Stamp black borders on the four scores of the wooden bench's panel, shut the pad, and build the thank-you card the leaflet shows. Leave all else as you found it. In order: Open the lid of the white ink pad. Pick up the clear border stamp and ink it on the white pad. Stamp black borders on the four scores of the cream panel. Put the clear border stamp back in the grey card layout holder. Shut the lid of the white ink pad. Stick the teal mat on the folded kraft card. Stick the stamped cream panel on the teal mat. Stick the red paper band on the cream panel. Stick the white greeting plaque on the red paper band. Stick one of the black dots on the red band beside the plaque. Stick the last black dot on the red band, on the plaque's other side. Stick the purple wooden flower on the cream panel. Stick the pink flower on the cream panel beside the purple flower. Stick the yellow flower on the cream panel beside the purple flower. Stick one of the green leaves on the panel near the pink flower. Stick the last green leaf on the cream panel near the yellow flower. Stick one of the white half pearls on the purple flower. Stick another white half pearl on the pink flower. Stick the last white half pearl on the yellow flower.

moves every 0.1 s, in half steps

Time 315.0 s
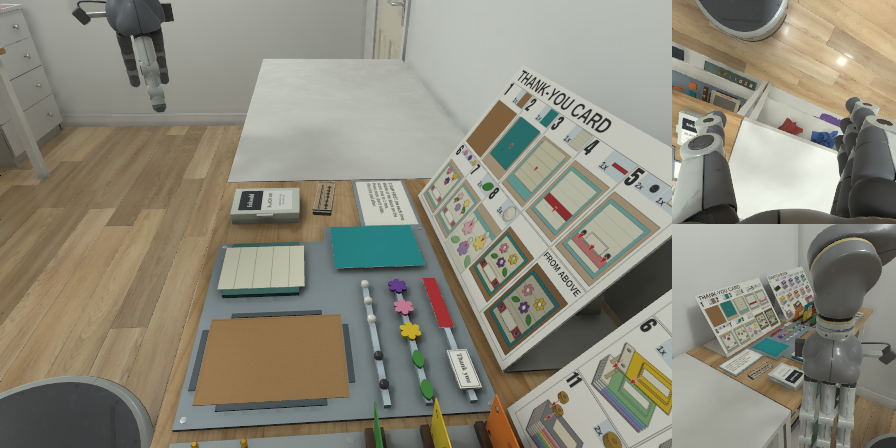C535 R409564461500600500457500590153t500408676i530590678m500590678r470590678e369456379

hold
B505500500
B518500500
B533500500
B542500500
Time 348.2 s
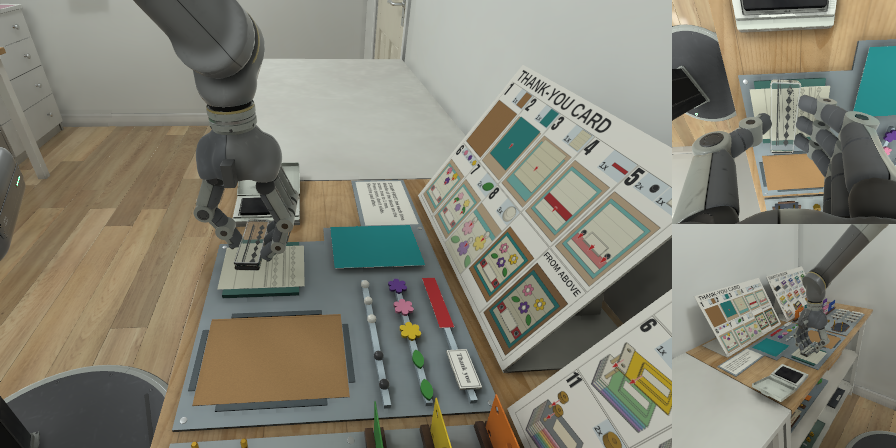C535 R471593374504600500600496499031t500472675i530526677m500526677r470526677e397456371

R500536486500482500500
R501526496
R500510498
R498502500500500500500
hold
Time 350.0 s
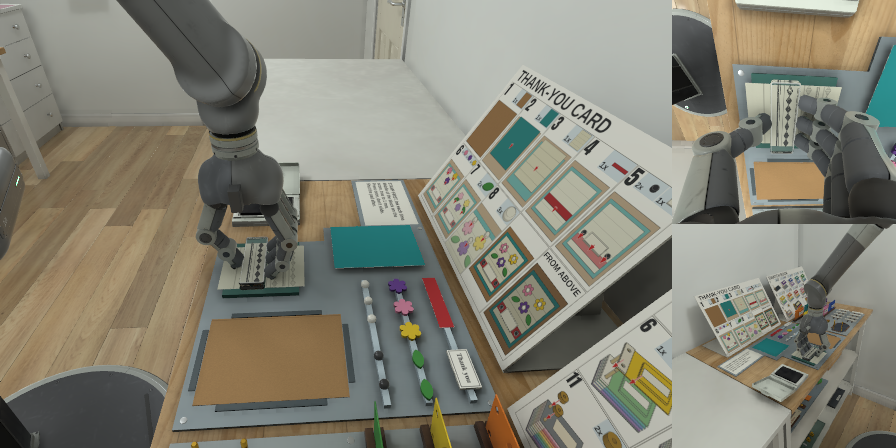C535 R472600371504600500600496508031t500472675i530526677m500526677r470526677e402459370

R500518500
hold
R498508500
R498494500
R499470504500504500500
R500452510500510500500
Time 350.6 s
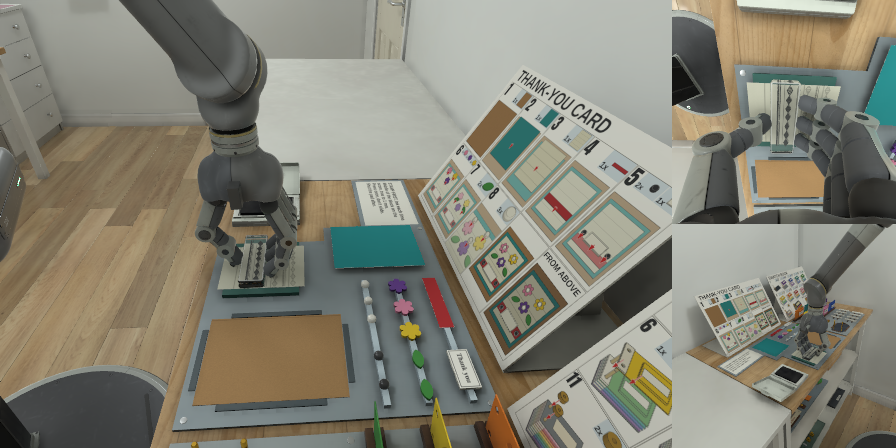C535 R472599371503600500600497507031t500472675i530526677m500526677r470526677e400458370

R499462534500536500500
R499484561500562500500
R499496573500574500500
R497498572500576500500
R497498572500576500500
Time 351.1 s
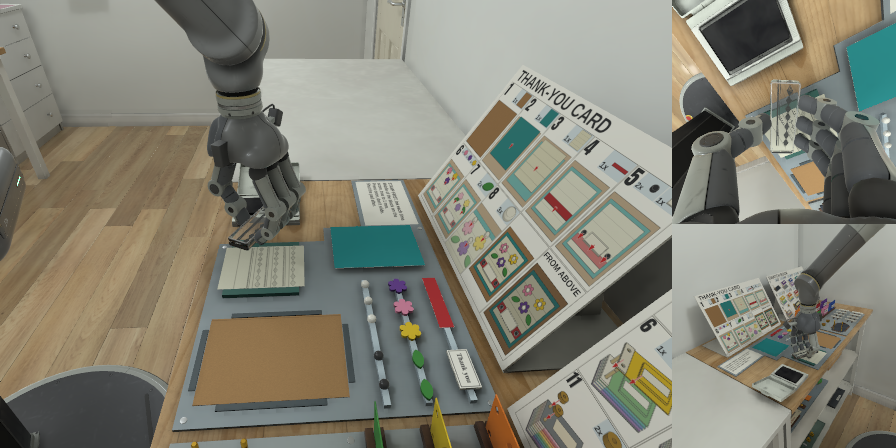C535 R471592385503600499591496459031t500472675i530526677m500526677r470526677e396457378

R498500577500578500500
R498500579500580500500
R498500579500584500500
R498500581502586500500
R500512567502570498500
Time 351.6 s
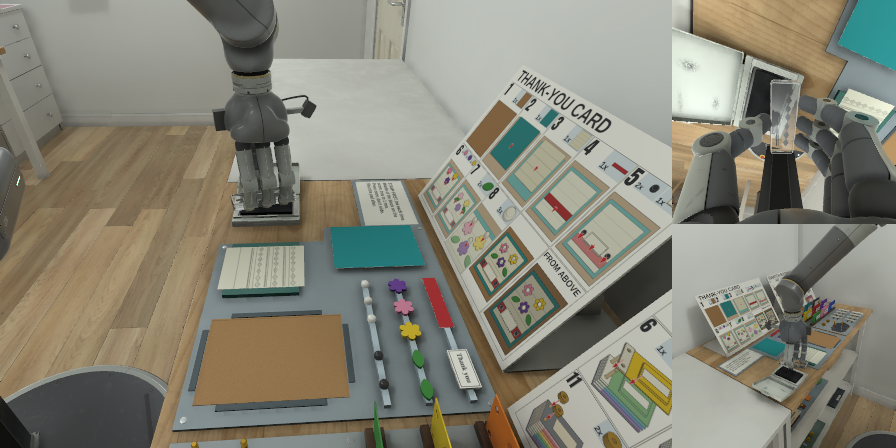C535 R471592409501600497528497404031t500472675i530526677m500526677r470526677e396461391

R500532540500540500500
R500536516500518500500
R499526504
R498512500
hold
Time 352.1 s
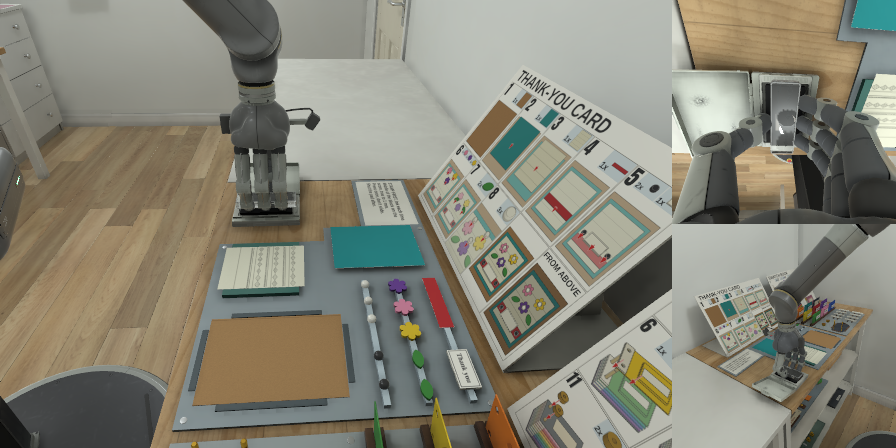C535 R470598414501600496508496400031t500472675i530526677m500526677r470526677e399464397

hold
R499482496500496500500
R498460486500486500500
R495464457500456500500
R491484430500428500500
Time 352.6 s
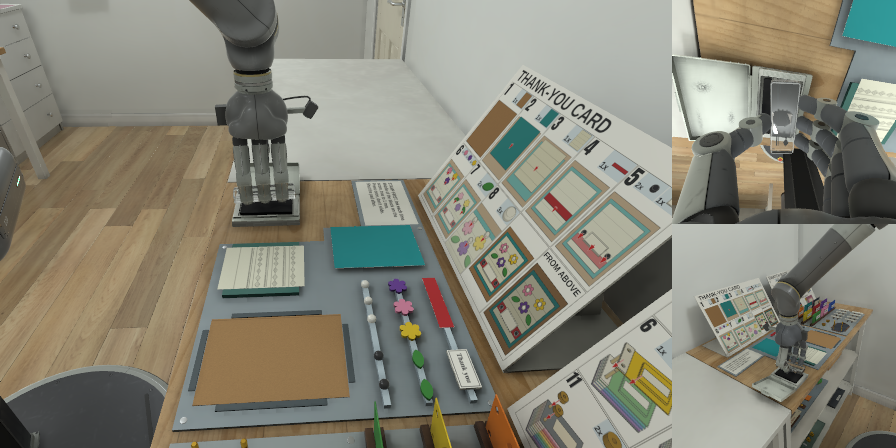C535 R470593410501600496524496403031t500472675i530526677m500526677r470526677e396461392

R490496420500416500500
R488498419500416502500
R488498421500420502500
R492500424500422500500
R491500426500424500500
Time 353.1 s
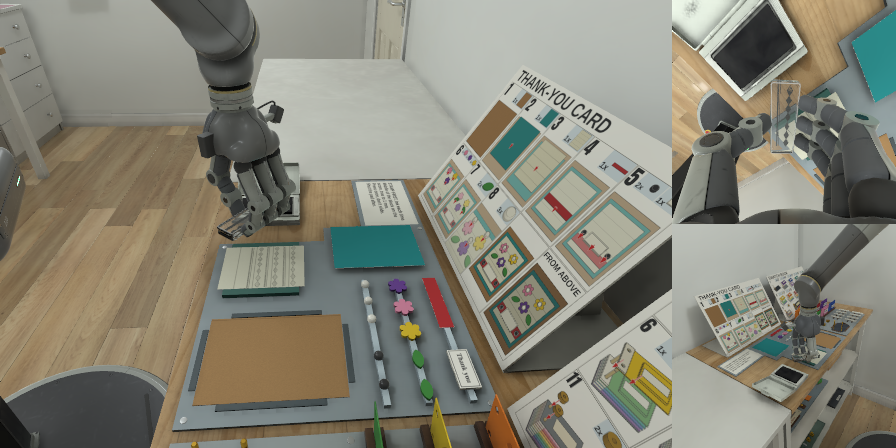C535 R467592390503600498582497443031t500472675i530526677m500526677r470526677e393456377

R489500427498426502500
R491502430498426500500
R493512442500440500500
R497528467500466500500
R500534488498486502500
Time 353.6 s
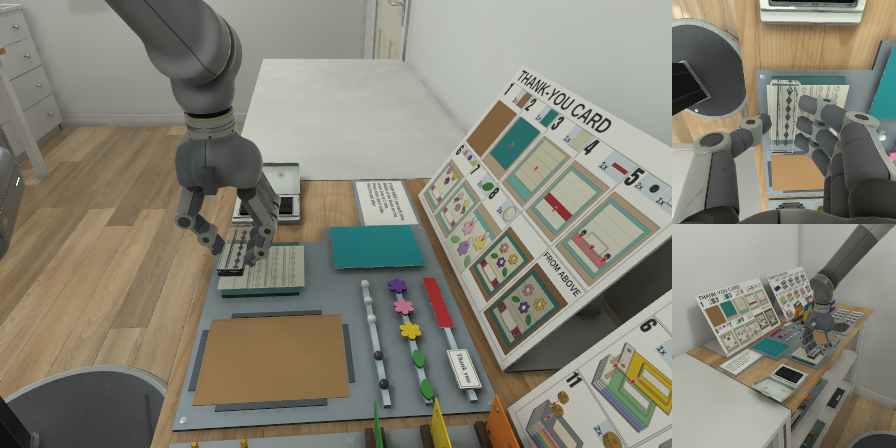C535 R465595372504600501600496505031t500472675i530526677m500526677r470526677e394455370

R500522498
R500508500
R498500500500500498500
hold
hold
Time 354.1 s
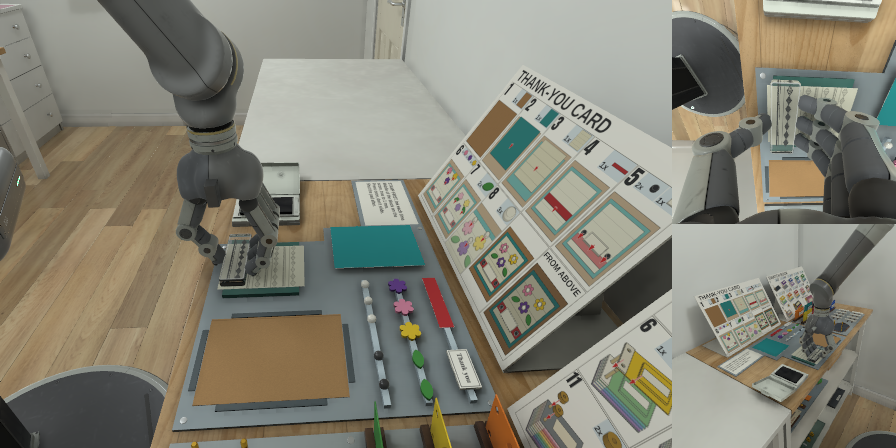C535 R465599371504600500600496507031t500472675i530526677m500526677r470526677e396456370

R500500500
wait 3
R500500498
R499502496
hold
R500504498
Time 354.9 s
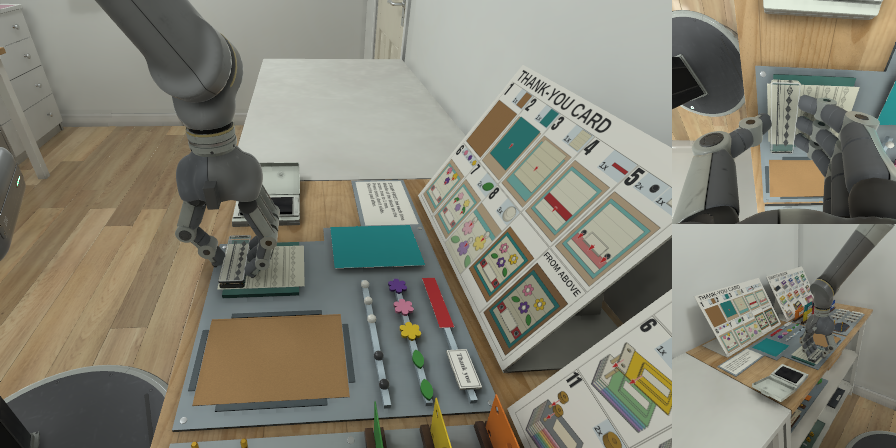C535 R465599371504600500600496507031t500472675i530526677m500526677r470526677e396456370

R500508500
R500512500
R500514500
R500518500
hold
hold
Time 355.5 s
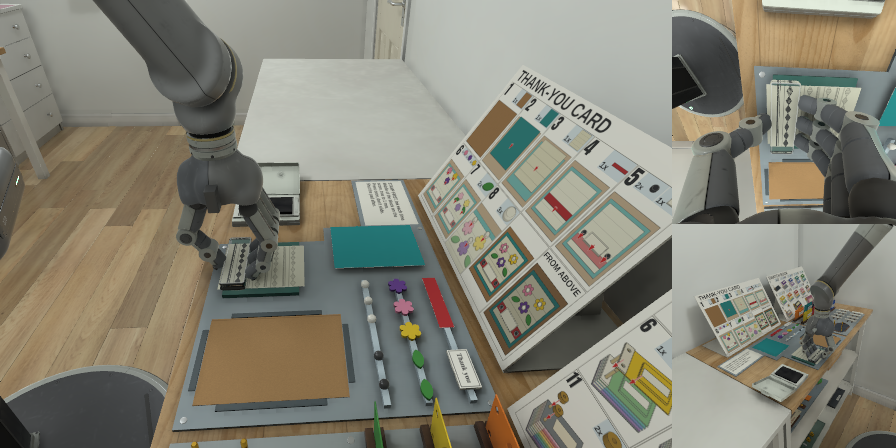C535 R465600371504600500600496507031t500472675i530526677m500526677r470526677e398456370

R500506500
R500492500
R501472504
R504456511
R517462531
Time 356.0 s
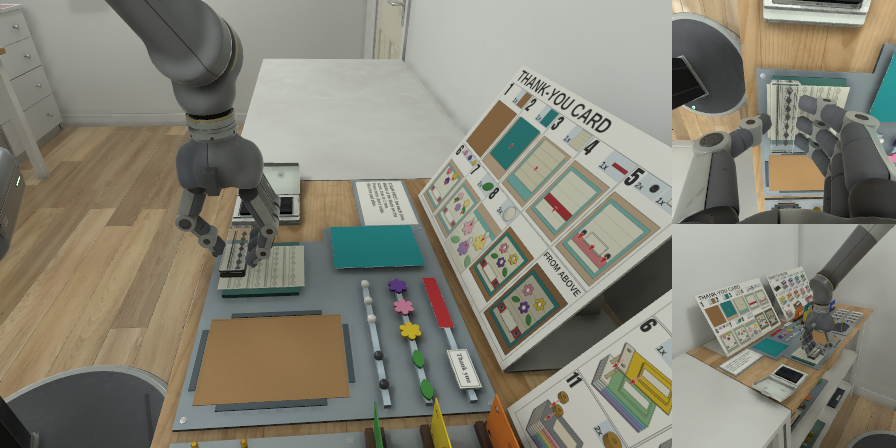C535 R465595372504600500600496507031t500472675i530526677m500526677r470526677e394455370

R534480554500504500500
R549494576500506502500
R557498592500508500500
R559500600500508500500
R561500601502508500500
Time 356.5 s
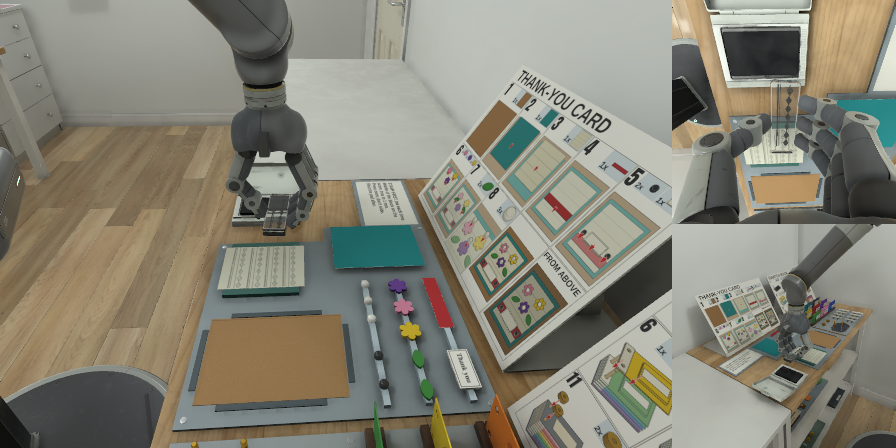C535 R480592396503600499600497500031t500472675i530526677m500526677r470526677e402460379

R561500601502508498500
R559500600500506498500
R556500594500506498500
R550502581502506498500
R535518558502504498500
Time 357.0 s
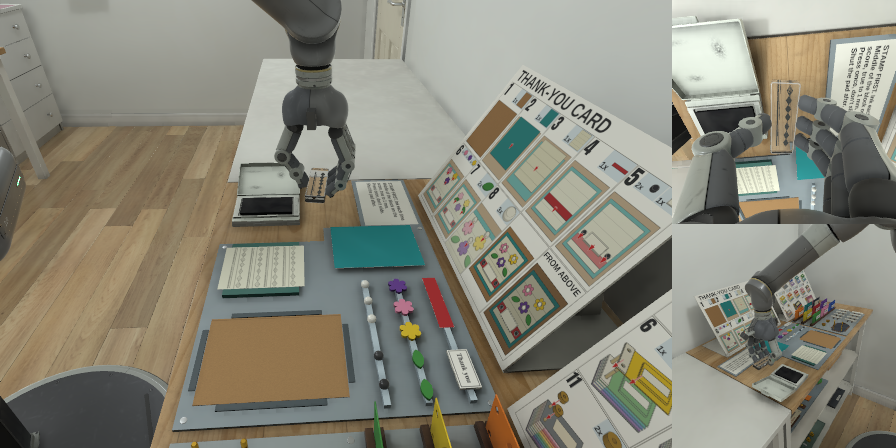C535 R496593421503600500600497494031t500472675i530526677m500526677r470526677e414471392

R522536538
R511544518500502498500
R504540503
R500526498
R498512498
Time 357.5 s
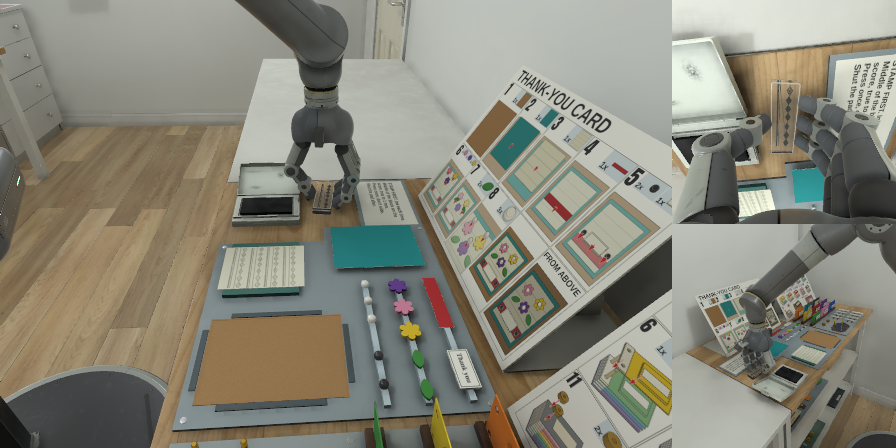C535 R498603425503600499600497493031t500472675i530526677m500526677r470526677e419477397

R500504498
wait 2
Rt500511497i500494499m500494499r500494499
Rt500500501i500499500m500499500r500499500
Rt500499500i500501500m500501500r500501500
Rt500498500i500503500m500503500r500503500
Rt500497500i500504500m500504500r500504500
Rt500497500
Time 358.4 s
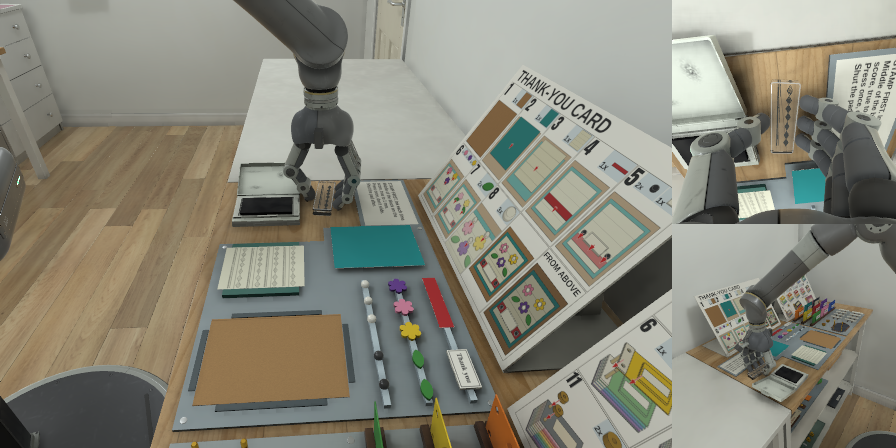C535 R498603425504600500600496493037t500469675i530529678m500529678r470529678e419477397

hold
Rt500497500
Rt500498499
Rt500498499
R500498500
R500492500t500500501i500501500m500501500r500501500
R500476500t500499501i500502500m500502500r500502500
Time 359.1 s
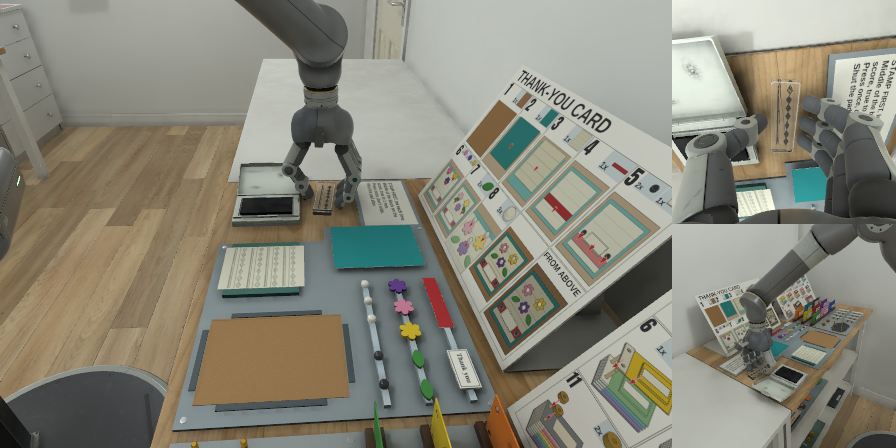C535 R498602425504600500600496493043t500465675i530531678m500531678r470531678e419477396

R500452500
R489442508498498502500i500502500m500502500r500502500
R470450524494496501500
R447470544488492502500
R421488565481490503500
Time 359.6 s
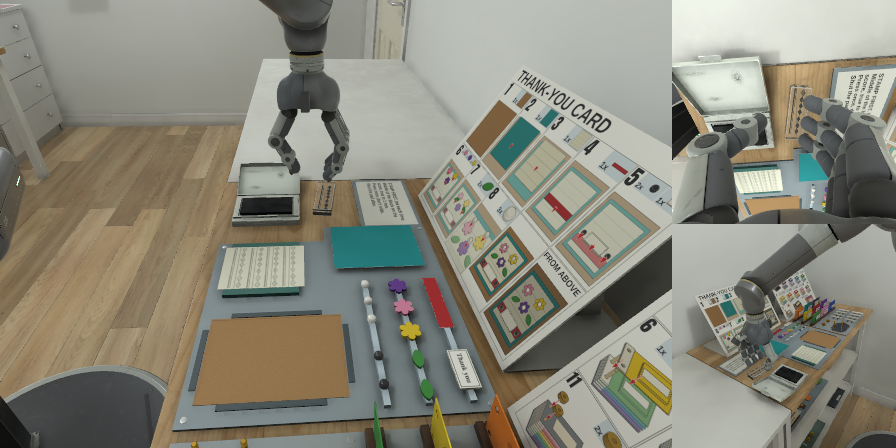C535 R491590430503600495600497496046t500465675i530533678m500533678r470533678e411471398

R407498575479488503500
R405500576477486503500
R422504561482488501500
R449512541488494500500
R472514522494496501500
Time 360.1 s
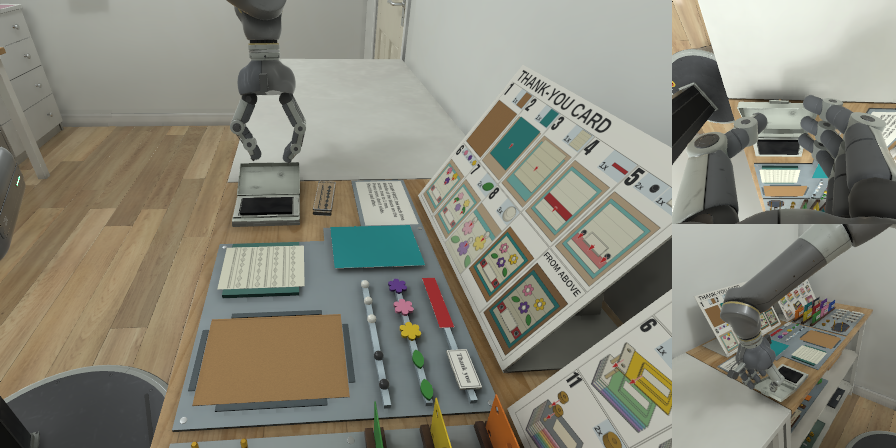C535 R470591447504598479600498507046t500465675i530533678m500533678r470533678e401472409

R488508510498498502500
R495502503
R498500502
hold
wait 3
Rt500497501i500505502m500503501r500505502
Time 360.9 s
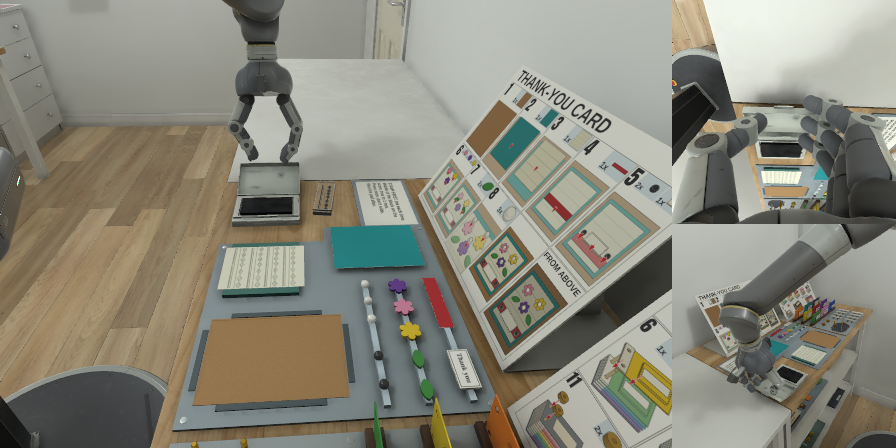C535 R468592448503597478600498507046t500465675i530534678m500534678r470534678e400472411

Rt500484505i500523504m500516504r500523504
Rt500462505i500556499m500531504r500556499
Rt500450500i500570487m500546500r500570487
Rt500459496i500555482m500541496r500555482
Ri500530485r500530485
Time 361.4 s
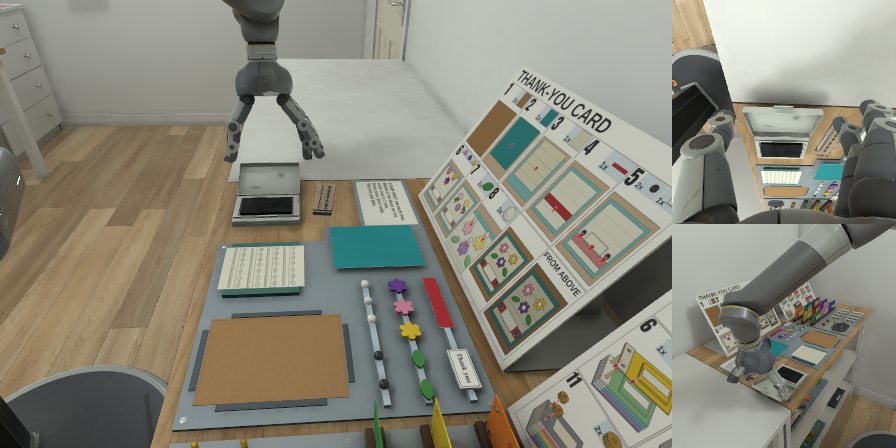C535 R468592448503597478600498507147t500415679i530609668m500585680r470609668e400472411

Rt500489496i500516489r500516489
Rt500494498i500512490r500512490
Rt500497499r500508493
R501512496t500507499m500492500
R503532492498500500500t500512500m500488500
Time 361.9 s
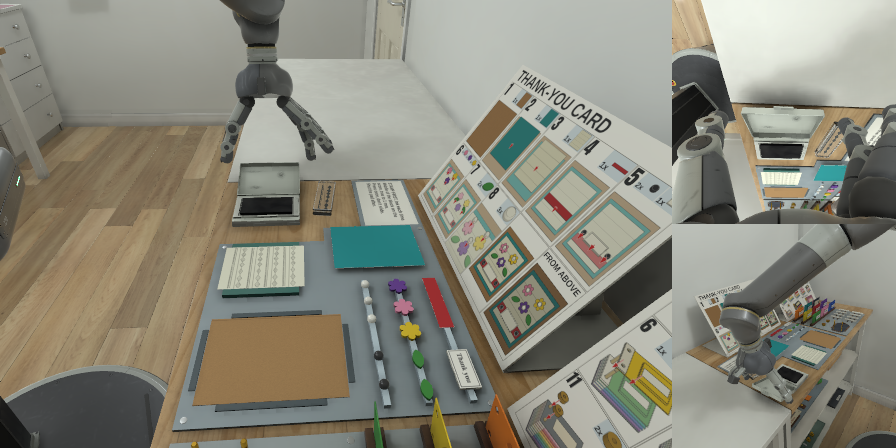C535 R468594448503597478600498507149t500413677i530624657m500585679r470624657e401472411

R503540492t500511500m500489500
R503530494t500509499m500489499
R501514496t500508500m500496500
R500504498t500506500m500496500
Rt500496500i500500501m500497500
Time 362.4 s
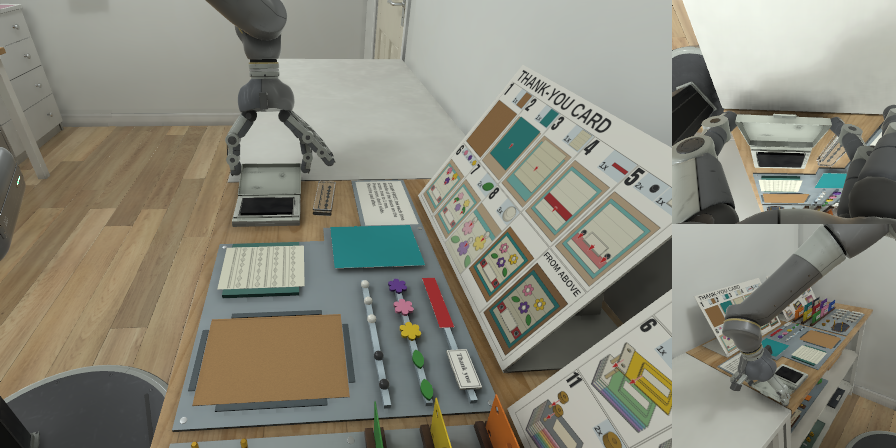C535 R468599447503597477600498507125t500425676i530624657m500573678r470624657e403475413

Rt500496501i500497503m500494501r500495504
Rt500499500i500494505m500493501r500493506
Rt500503500i500493506m500494500r500493506
Ri500492506m500495500r500494505
Rt500504500i500493506m500495500r500493505
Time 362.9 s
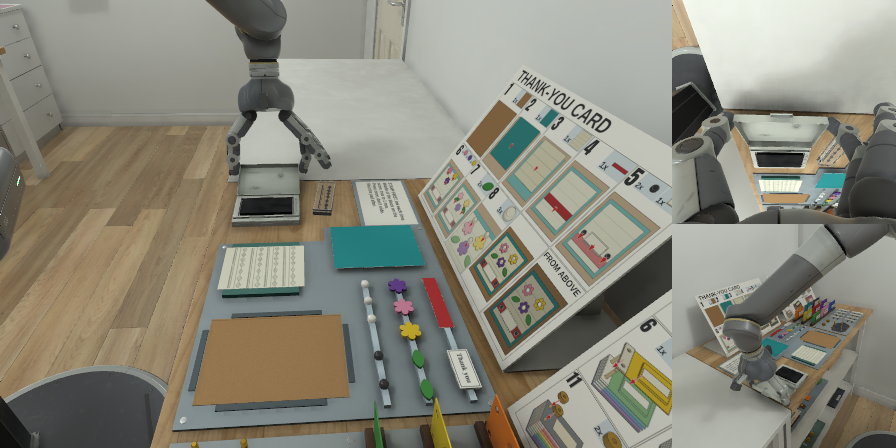C535 R468599447503597477600498507123t500422676i530617663m500568678r470617664e403475413

R498490498496500499500i500494505
R499474494490500500500
R500460486486500500500i500501499r500498501
R502450474480500499500
R503450466484500500500
